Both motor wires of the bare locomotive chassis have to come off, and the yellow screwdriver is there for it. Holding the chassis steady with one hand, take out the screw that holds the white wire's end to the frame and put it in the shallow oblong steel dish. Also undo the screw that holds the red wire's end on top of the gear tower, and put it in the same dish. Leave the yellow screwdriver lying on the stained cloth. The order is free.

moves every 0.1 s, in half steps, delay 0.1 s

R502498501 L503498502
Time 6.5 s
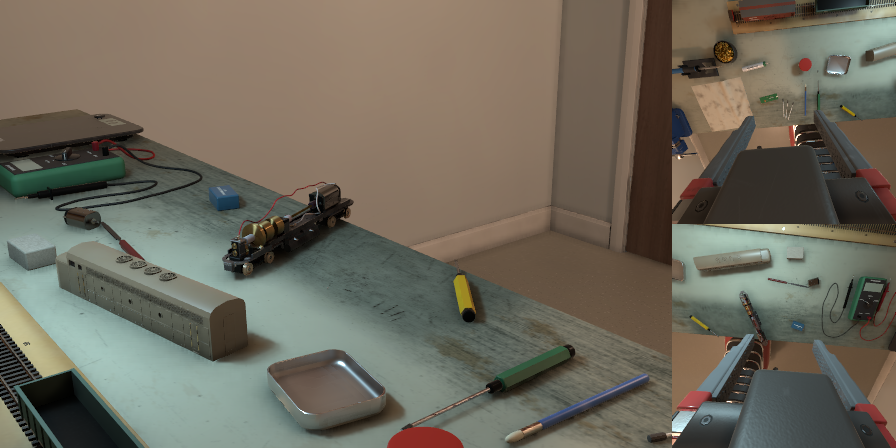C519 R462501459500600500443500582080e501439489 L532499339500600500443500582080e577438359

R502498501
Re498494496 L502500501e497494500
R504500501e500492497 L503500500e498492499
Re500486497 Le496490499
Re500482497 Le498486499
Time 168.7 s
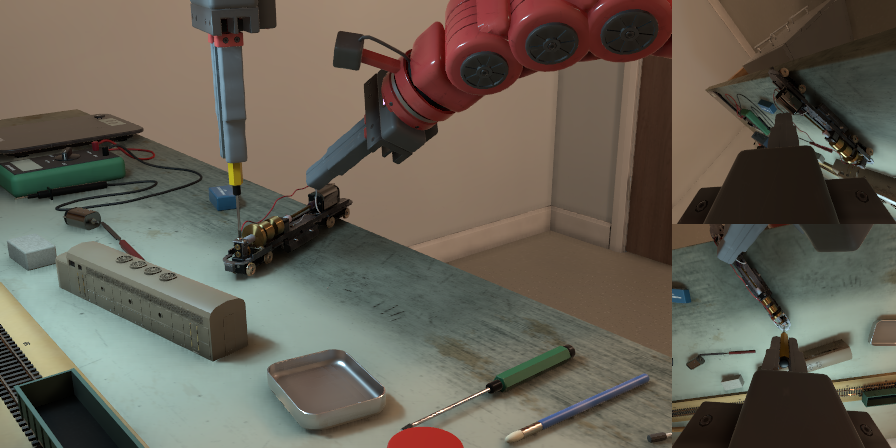C519 R477548427500600500534500406010e507459461 L493563458438562548501561421000e585520420

R504490501500500500500
R503494500
hold
hold
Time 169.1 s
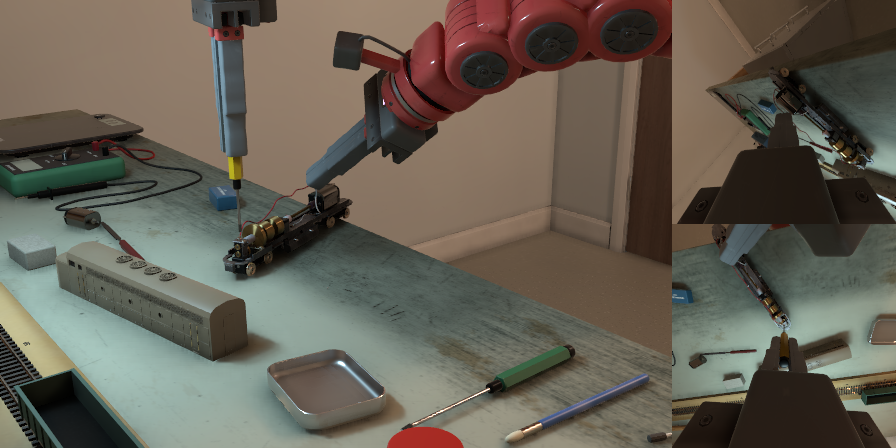C519 R477547427500600500534500406010e507458461 L493563458438562548501561421000e585520420

hold
R502502501
R500504500500508500500
R501504498500544500500
R501500498500584500500
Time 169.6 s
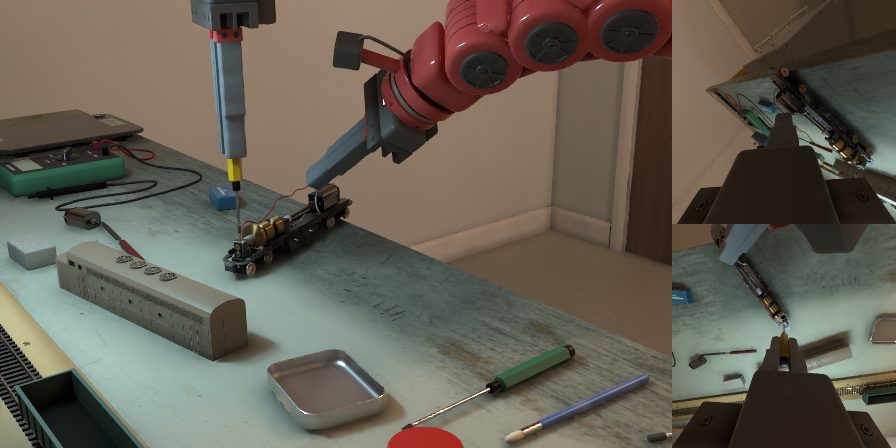C519 R477548427500600500532500405010e507458461 L493563458438562548501561421000e585520420

R502498501500618500500e499510502
R502498501500632500500
R503498502500636500500
R502498501502638501500
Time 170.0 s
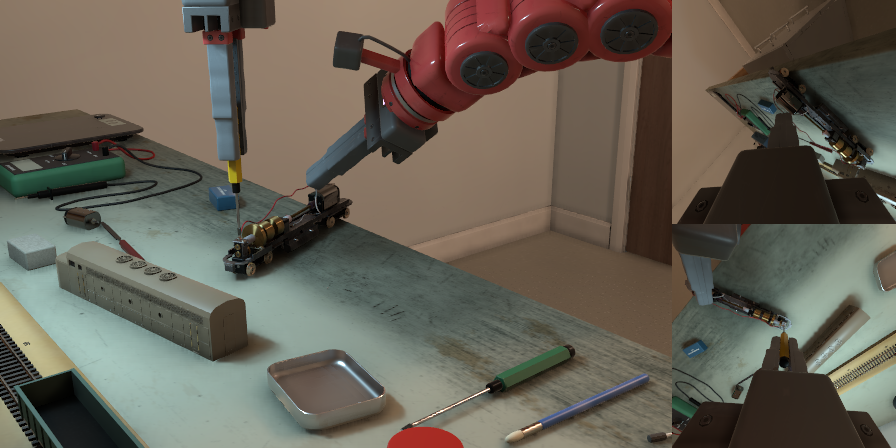C519 R477548427501600500470500405010e507459461 L493563458438562548501561421000e585520420

R502496501502638501500
R501496498502640501500
R501496498500640500500
R503496500499632502500
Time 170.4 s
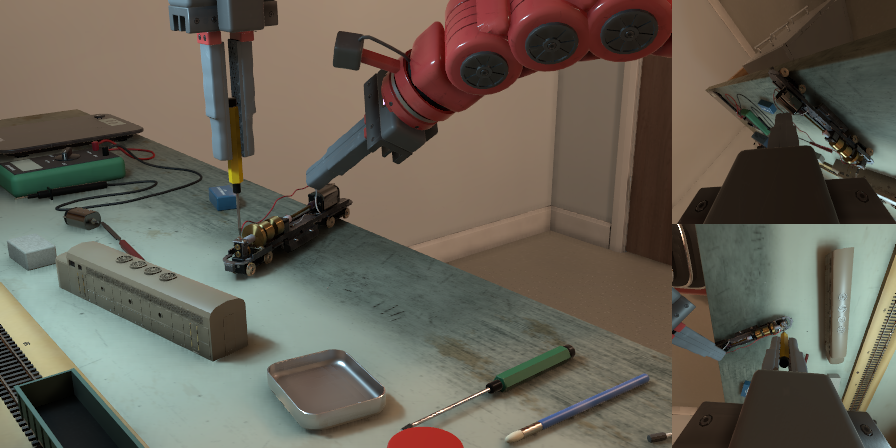C519 R477548427500600500412500453010e508460461 L493563458438562548501561421000e585520420

R503500500499596502500
hold
hold
hold
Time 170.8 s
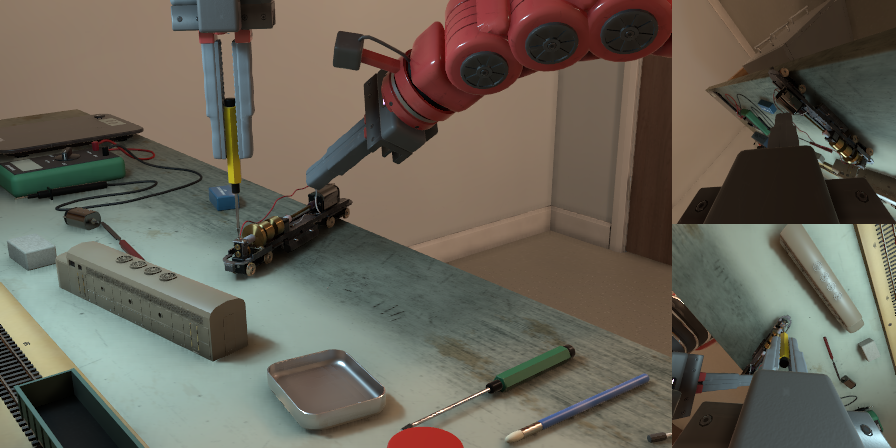C519 R477548427500600500400500503010e508462462 L493563458438562548501561421000e585520420

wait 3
R503500500
hold
R503500500
R502500501
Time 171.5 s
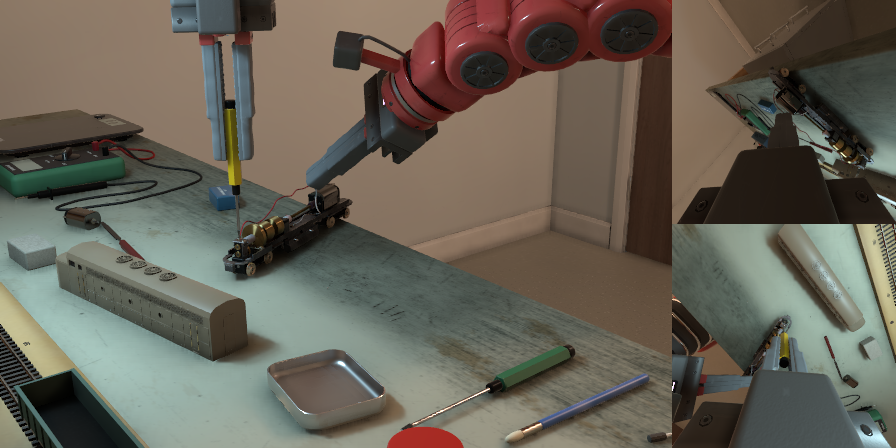C519 R477548427500600500400500503010e508462462 L493563458438562548501561421000e585520420

hold
hold
R502498501
R502496501
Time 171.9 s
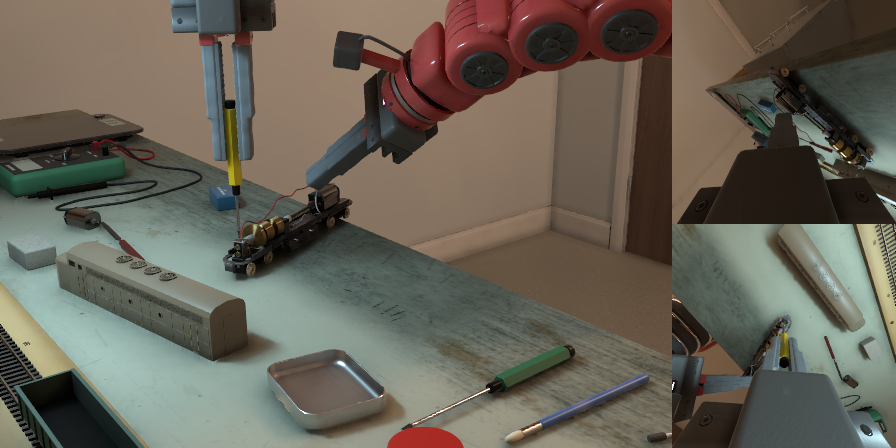C519 R477548427500600500400500503010e508462462 L493563458438562548500561421000e585520420

hold
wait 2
R503498500
hold
hold
